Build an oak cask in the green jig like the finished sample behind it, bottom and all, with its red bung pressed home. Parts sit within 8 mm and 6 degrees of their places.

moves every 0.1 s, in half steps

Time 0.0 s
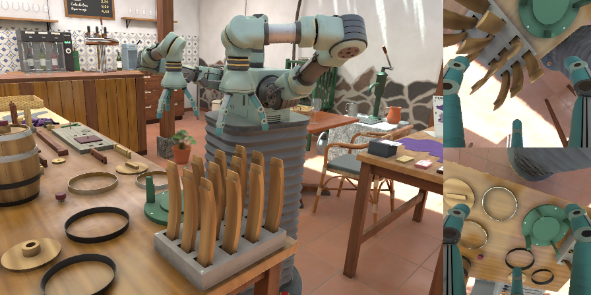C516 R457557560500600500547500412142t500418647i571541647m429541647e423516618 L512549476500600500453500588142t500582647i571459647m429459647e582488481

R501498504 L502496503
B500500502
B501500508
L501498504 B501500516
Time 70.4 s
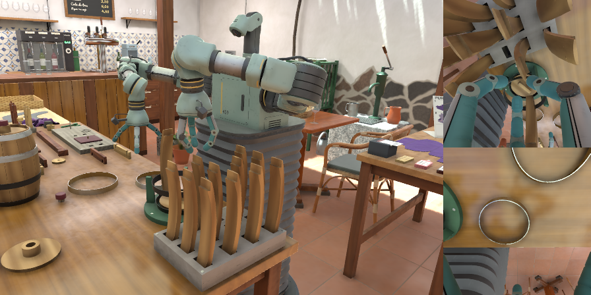C516 R421594564501600500481500598142t500392627i596555629m405555629e400524630 L486561466507599509434512426033t500525647i521488647m479488647e550516449

L517498468500528500500
hold
hold
hold
hold
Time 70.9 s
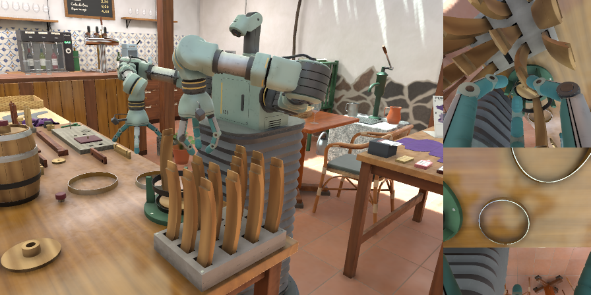C516 R421594564501600500481500598142t500392627i596555629m405555629e400524630 L488561462509599509425512435033t500525647i521488647m479488647e552515449

L503498502
L503500502t500495500i496503500m504502500
L500512503497498500500i495503500m505503500
L499526504t500495500i495503500m505503500
L499536504t500495500i495503500m505503500
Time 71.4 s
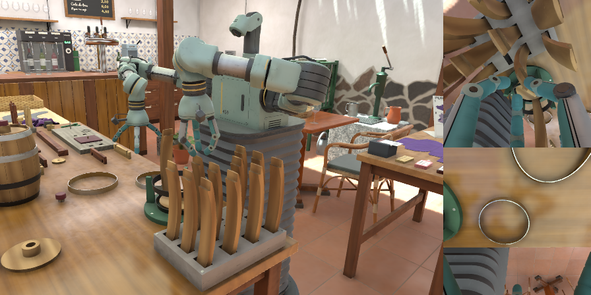C516 R421594564500600500481500598142t500392627i596555629m405555629e400524630 L488562462508599508425512435025t500520647i518490647m482490647e552516448

L499536504t500495500i495503500m505503500
L500524503t500495500i495503500m505503500
Lt500495500i495503500m506503500
L503502502t500499500i495503500m506503500
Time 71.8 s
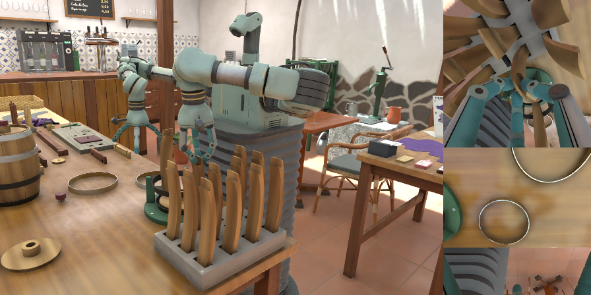C516 R421594564501600500481500598142t500392627i596555629m405555629e400524630 L488568462508599507426511434012t500515647i512493647m489493647e552519448

Li499501499m504502499
L503500502498500499500t500491495i490506493m510507493
Lt500482491i482511487m517511487
Lt500476486i477515482m522515481
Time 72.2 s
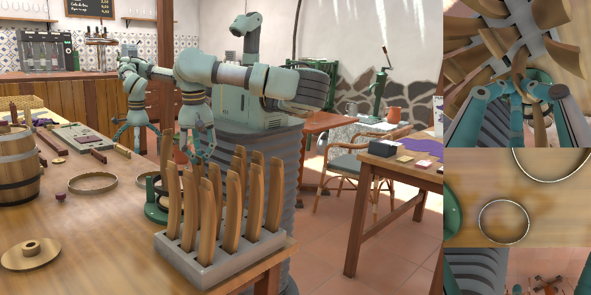C516 R421594564500600500481500598142t500392627i596555629m405555629e400524630 L488568462509599507426511434005t500515647i507495645m494495645e552519448

Lt500477487i478514483m522514482
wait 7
L503496502
L503490502
L503482502
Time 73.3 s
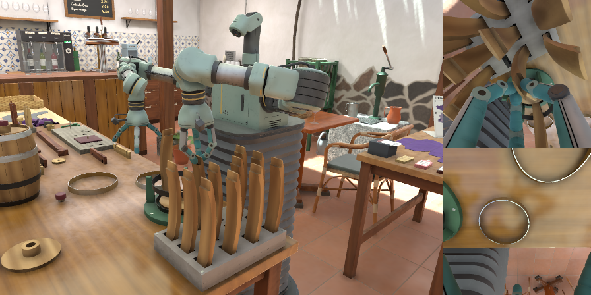C516 R421594564501600500481500598142t500392627i596555629m405555629e400524630 L488568462509599507426511434004t500514647i505495644m495495645e552519448

L500470503
L500458503
L500430503
L500400503500498500500
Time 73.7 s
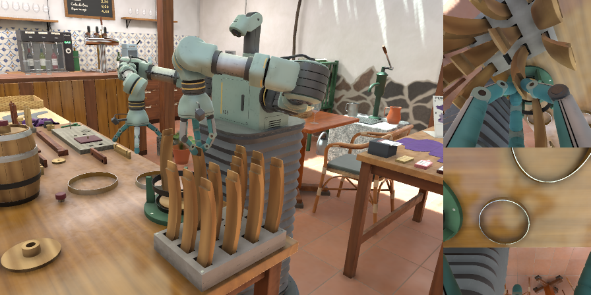C516 R421594564500600500481500598142t500392627i596555629m405555629e400524630 L488562462509599507426511434004t500514647i505495644m495495645e551515449

L496370509500488500500
L488362521500476500500
L470388543500450500500e454448527
L455428564500426500500e439482518
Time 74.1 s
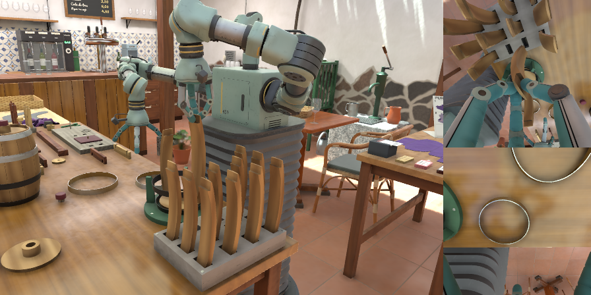C516 R421594564500600500481500598142t500392627i596555629m405555629e400524630 L485539466507599508439511421004t500514647i505495644m495495645e548502453

L443466577500408500500
L439488580500400500500
L439496580500398500500
L441498581500398500500
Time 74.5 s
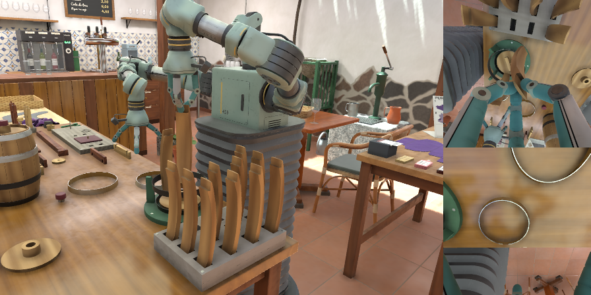C516 R421594564501600500481500598142t500392627i596555629m405555629e400524630 L474537480502599510492511401004t500514647i505495644m495495645e536504455

L441498583500398500500
L441496583500398500500
L440496582500398500500
L440498582500398500500
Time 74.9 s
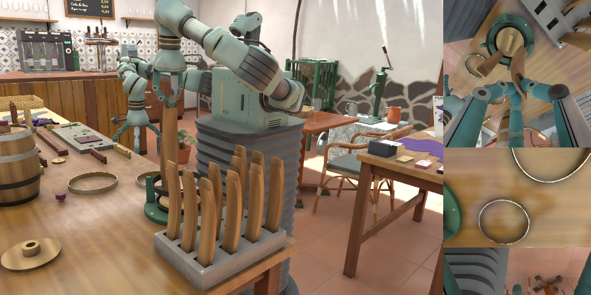C516 R421594564500600500481500598142t500392627i596555629m405555629e400524630 L464537492497599509543510410004t500514647i505495644m495495645e523509459

L441498581499398502500e420512541
L442498579500400503500e426500546
L449496572500410503500e436496546
L457496561502424501500
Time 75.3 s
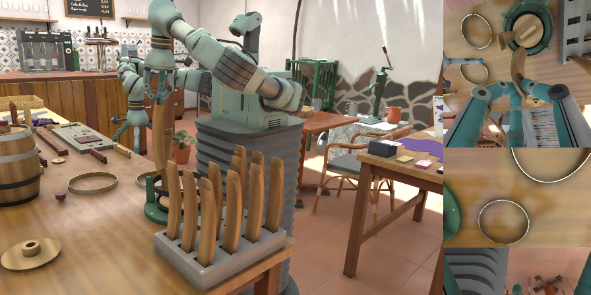C516 R421594564501600500481500598142t500392627i596555629m405555629e400524630 L453537505492599505585510448004t500514647i505495644m495495645e510509466

L475498539502452501500
L490498518500476500500
L500498503500492500500
hold
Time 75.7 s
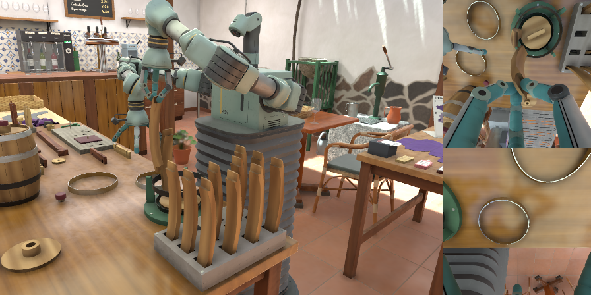C516 R421594564501600500481500598142t500392627i596555629m405555629e400524630 L450537510491599504594510468004t500514647i505495644m495495645e505509470

hold
hold
L501498520
L499502533499500502500
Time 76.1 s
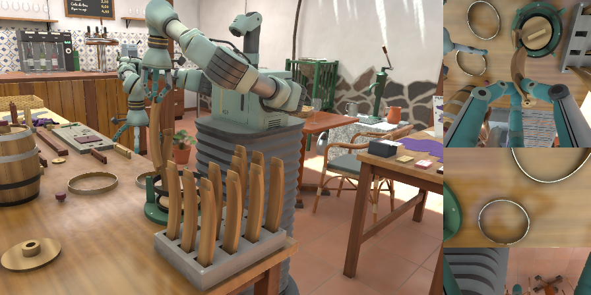C516 R421594564501600500481500598142t500392627i596555629m405555629e400524630 L449537511491599504594510468004t500514647i505495644m495495645e505509470

L500520534
L504540522
L508566510
L509586504502500501500
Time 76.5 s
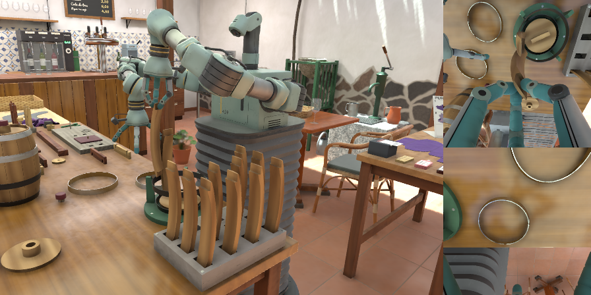C516 R421594564501600500481500598142t500392627i596555629m405555629e400524630 L449545515490599503594510468004t500514647i505495644m495495645e502514471

L510592500
L513586499
L510572500500500503500
L510558500
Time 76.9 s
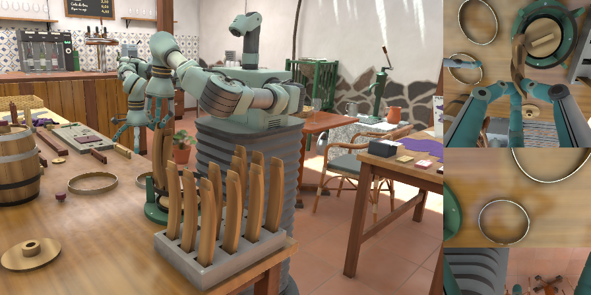C516 R421594564501600500481500598142t500392627i596555629m405555629e400524630 L450558515489599504594511468004t500514647i505495644m495495645e502527468

L507548500
L507540500
L506526499
hold
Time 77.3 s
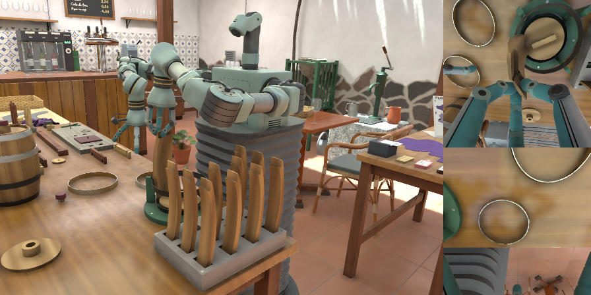C516 R421594564501600500481500598142t500392627i596555629m405555629e400524630 L451566515489599504594512468004t500514647i505495644m495495645e502534466

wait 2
Lt500478487m521514483
Lt500485491i488510490m513510489
Lt500499497i503501498m497501498
Lt500509500i515494502m485494502
Lt500510500i515493503m485493502
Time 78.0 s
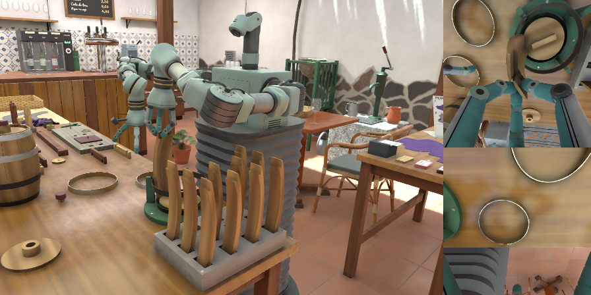C516 R421594564501600500481500598142t500392627i596555629m405555629e400524630 L451566515489599504594512468006t500516646i507495643m493495644e502534466

Lt500510501i513493503m487493503
Lt500504500
hold
L506494499500502500500t500499500m499500500
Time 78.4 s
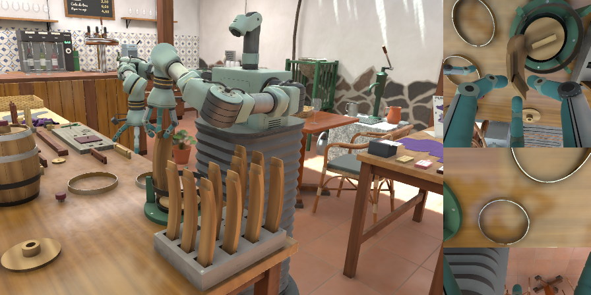C516 R421594564501600500481500598142t500392627i596555629m405555629e400524630 L451566515489599504594512468034t500525646i521488647m479488647e502534466

L513470495500510500500
L529446491500522500500
L559448478502550501500
L587470466502576501500
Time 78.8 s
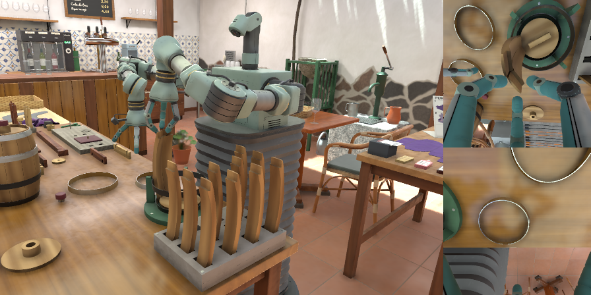C516 R421594564501600500481500598142t500392627i596555629m405555629e400524630 L455560514489599505589512457034t500525646i522487647m479488647e506529464

L609492457500594500500
L615500454500600500500
L615502454500602500500
L614502456500604500500
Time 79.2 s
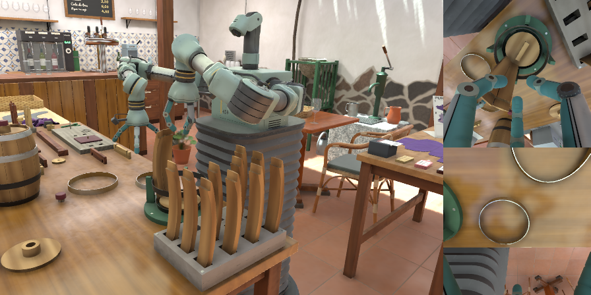C516 R421594564501600500481500598142t500392627i596555629m405555629e400524630 L471559507492599510558512420034t500525646i522487647m479488647e523528454

L614502456498604499500e609492459
L616502457498604499500e608490468
L616502457500602497500
L616502457501602498500
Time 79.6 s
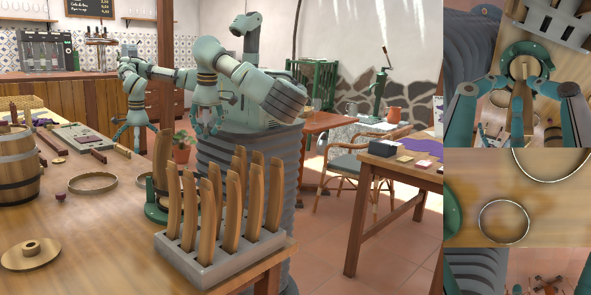C516 R421594564501600500481500598142t500392627i596555629m405555629e400524630 L493560498500599512494512401034t500525646i522487647m479488647e542526448

L614502456500604500500
L610502458500602500500
L599502464500590500500
L580500473500574500500
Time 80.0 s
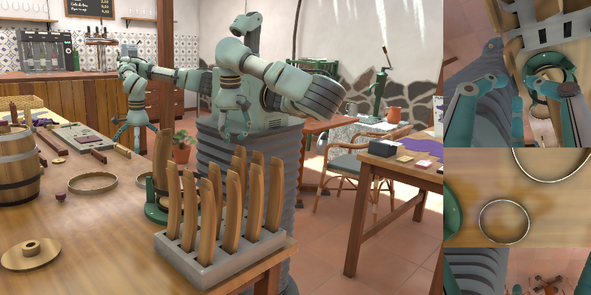C516 R421594564501600500481500598142t500392627i596555629m405555629e400524630 L512561491507599510440512421034t500525646i522487647m479488647e562523446

L550500484500546500500
L525498493498524499500
hold
hold
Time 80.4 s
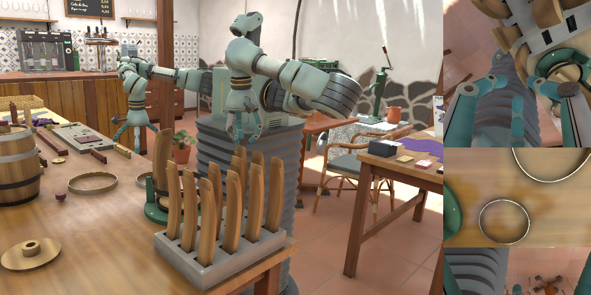C516 R421594564500600500481500598142t500392627i596555629m405555629e400524630 L518561488509599508425512435034t500525646i522487647m479488647e569522447

hold
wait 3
L500498503
hold
hold
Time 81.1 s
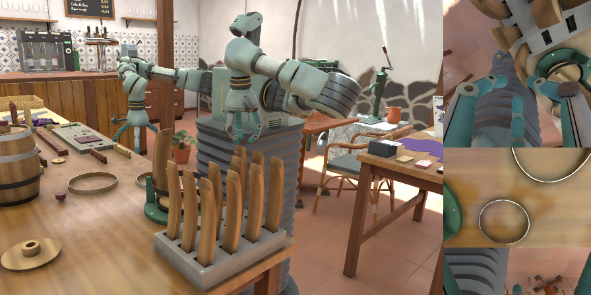C516 R421594564500600500481500598142t500392627i596555629m405555629e400524630 L518561489509599508425512435034t500525646i522487647m479488647e569522447

L500512503t500495500i496503500m505502500
L500526503
L500538503500498500500t500495500i496503500m505502500
L499538502t500495500i495502500m505503500
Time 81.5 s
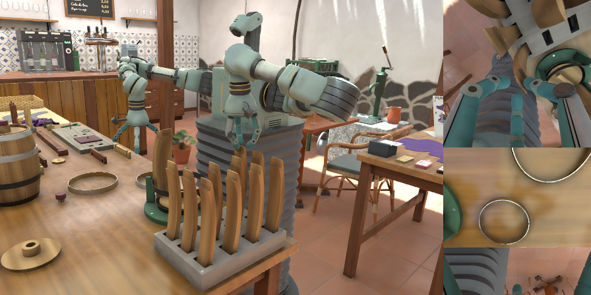C516 R421594564500600500481500598142t500392627i596555629m405555629e400524630 L518566489509599508425512435023t500519646i518490647m483490647e569524446

L499526502t500495500i495502500m505503500
Lt500495500i495502500m505503500
Lt500495500i495503500m505503500
Lt500495500i495503500m505503500
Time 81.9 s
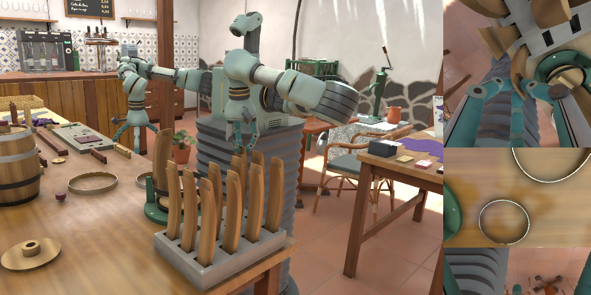C516 R421594564501600500481500598142t500392627i596555629m405555629e400524630 L517568489509599508425512434012t500514647i512492647m489493647e569526446

L503498502t500501500i495503500m505503500
Lt500496498i495504497m506504497
Lt500487493i486509490m515510489
Lt500478488i480513484m522514482
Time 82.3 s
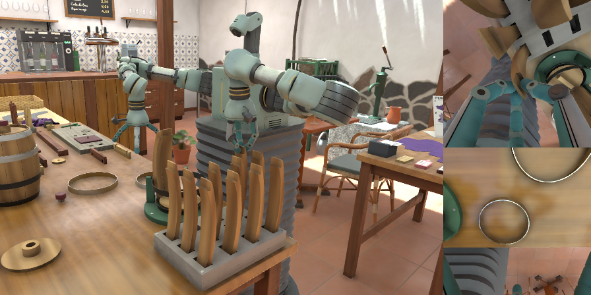C516 R421594564500600500481500598142t500392627i596555629m405555629e400524630 L518568489509599508425511434005t500514647i507494645m494495645e569526446

Lt500476486i480514484m520515483
Lt500477487i480514484m521514483
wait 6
L502490504
L502482504
L500472503
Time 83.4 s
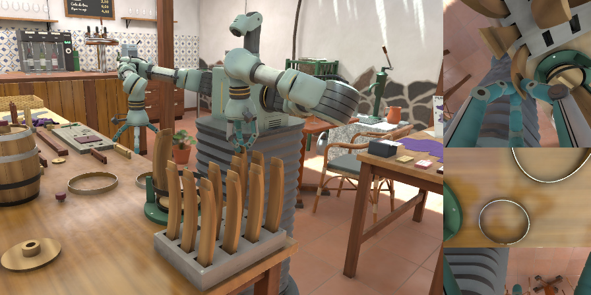C516 R421594564501600500481500598142t500392627i596555629m405555629e400524630 L518567489509599508425511434004t500514647i506494644m495494645e569526446

L502464501
L502438501
L500408503
L494376508500496500500
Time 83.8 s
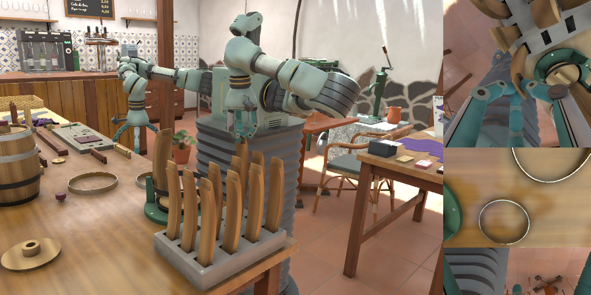C516 R421594564500600500481500598142t500392627i596555629m405555629e400524630 L518558488509599508425512434004t500514647i506494644m495495645e568520447

L485364518500490500500m520514483
L455384544500470500500
L423420571500450500500
L396458593501432498500
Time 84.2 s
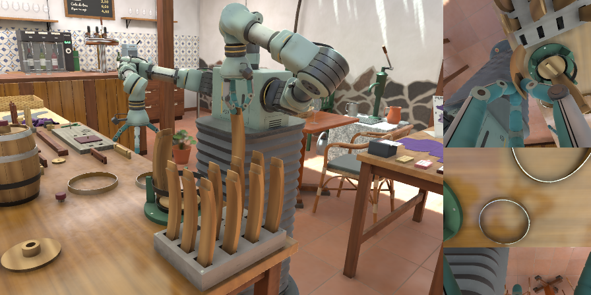C516 R422594564500600500481500598142t500392627i596555629m405555629e400524630 L513540492507599508432511427004t500514647i506494644m495495644e557508450

L384482602500426500500
L380494604500422500500
L383498604500422500500
L388498604502422501500
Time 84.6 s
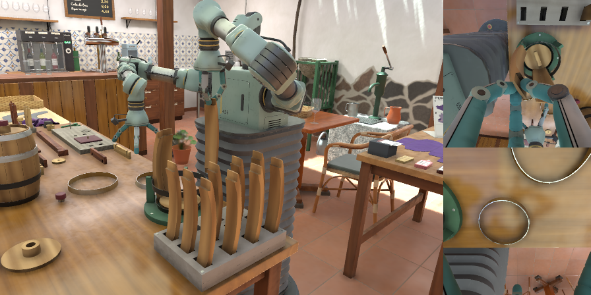C516 R421594564501600500481500598142t500392627i596555629m405555629e400524630 L490537511504599511475511404004t500514647i506494644m496495644e529507457

L393498601500426503500
L409498585500436503500
L428498564500450500500
L459498537500468500500
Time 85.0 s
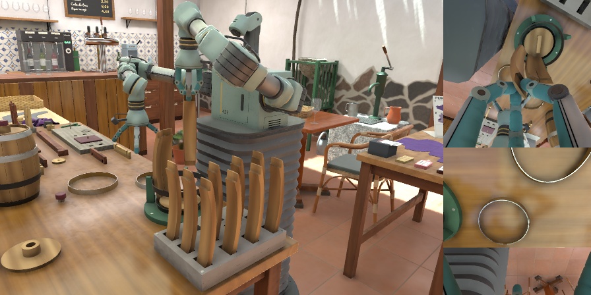C516 R421594564501600500481500598142t500392627i596555629m405555629e400524630 L473537527499599511513511401004t500514647i506494644m496495644e509507467

hold
L499498504
hold
hold
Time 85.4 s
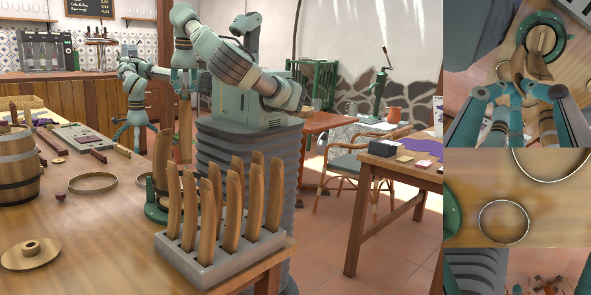C516 R421594564501600500481500598142t500392627i596555629m405555629e400524630 L471537529498599511520511403004t500514647i506494644m496495644e507507470

hold
L486498502499500502500e491504506
L471500506498500503500
L469516505
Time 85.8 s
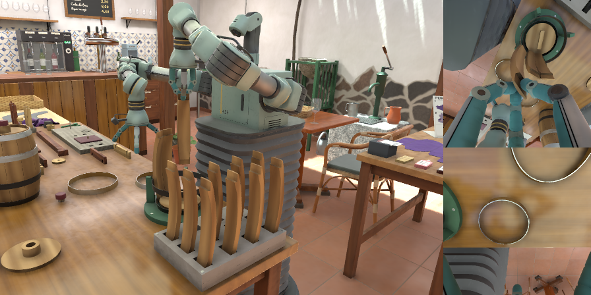C516 R421594564501600500481500598142t500392627i596555629m405555629e400524630 L468537529497599510520511403004t500514647i506494644m496495644e505507471

L480538503498500503500
L492566497
L499586494
L503592492502500501500
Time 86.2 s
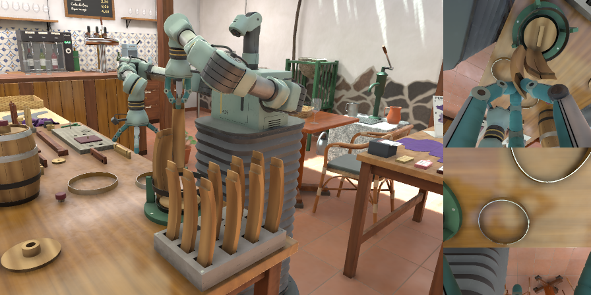C516 R421594564501600500481500598142t500392627i596555629m405555629e400524630 L465544529496600509519510402004t500514647i506494644m496495644e503514470

L503588492
L505574493
L503560495502500501500
L505548496
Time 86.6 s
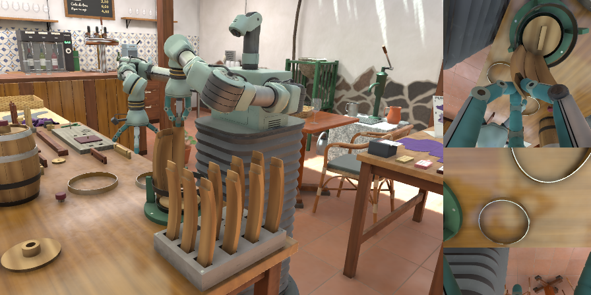C516 R421594564501600500481500598142t500392627i596555629m405555629e400524630 L465559528496599510519511402004t500514647i506494644m496495644e503525467

L505538496
L504526498
hold
hold
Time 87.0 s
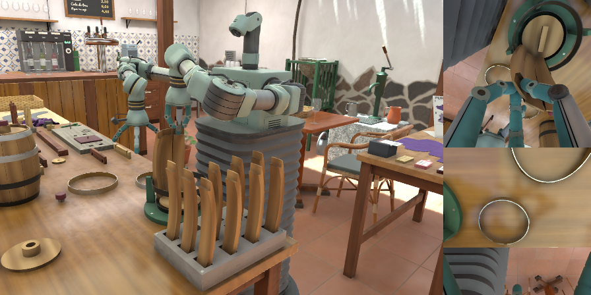C516 R421594564501600500481500598142t500392627i596555629m405555629e400524630 L465566527496599511519511403004t500514647i506494644m496495644e504529466

hold
Lt500478487i481513484m519514483
Lt500485491i488509490m512510490
Lt500499496i503500498m496501498
Lt500509499i514494502m485494502
Lt500510500i515493503m484493503
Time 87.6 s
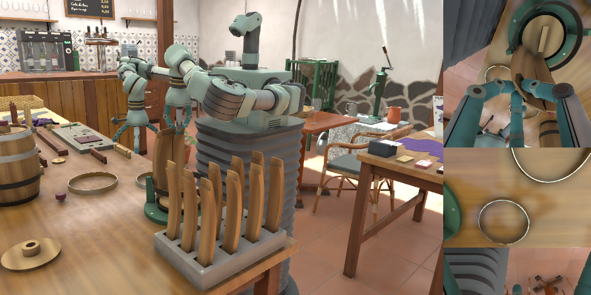C516 R421594564501600500481500598142t500392627i596555629m405555629e400524630 L465566528496599511519511403016t500519645i513492644m488492645e504529466

Lt500510501m486493503
Lt500504501m494497501
hold
L504494498
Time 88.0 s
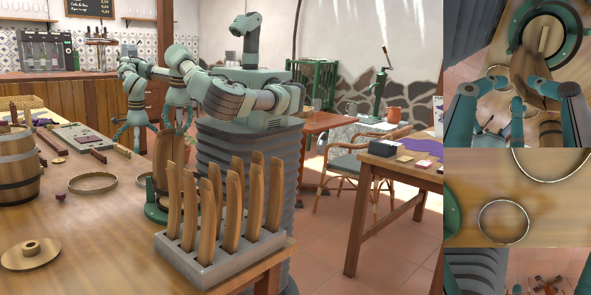C516 R421594564501600500481500598142t500392627i596555629m405555629e400524630 L465566528496599511519511403033t500525647i521488646m479488646e504529466

L505468489500504500500
L506444470500510500500
L509448428500528500500
L514468385500544500500
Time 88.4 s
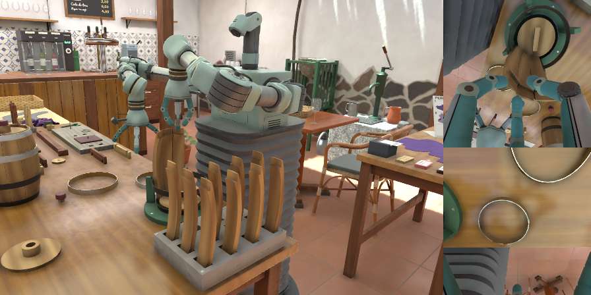C516 R421594564501600500481500598142t500392627i596555629m405555629e400524630 L465560523497599511513511402033t500525647i521488646m479488646e507524464

L517490353501556498500e602476442
L519500340501560498500e603480448
L519504337500562500500e595478459
L518504339500564500500e581472471
